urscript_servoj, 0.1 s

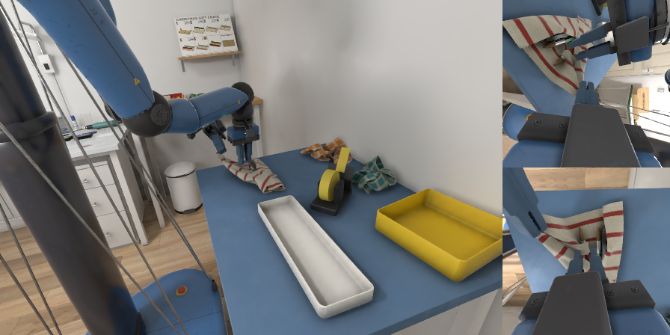R joints -41 16 77 7 -89 -62, 418 111 54, -3 14 -99, 98 21 0, 17. L joints 32 -9 90 57 -107 -50, 349 171 83, 11 -88 -47, -45 -47 76, 2. Torso joints 753. Base. Camera 275 -688 397, 18 89 -42, 97 -24 -10
servoj([-0.7098, 0.2783, 1.3366, 0.1235, -1.5500, -1.0755]) # right
rq_move(209) # right
servoj([0.5555, -0.1615, 1.5795, 0.9970, -1.8658, -0.8772]) # left
rq_move(250) # left
set_torso([0.753])
set_base([0.000, 0.000, 0.0000])

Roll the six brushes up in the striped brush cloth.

servoj([-0.7121, 0.2831, 1.3306, 0.1104, -1.5579, -1.0772]) # right
servoj([0.5556, -0.1614, 1.5792, 0.9966, -1.8660, -0.8786]) # left
rq_move(254) # left
set_base([0.000, 0.000, -0.0001])
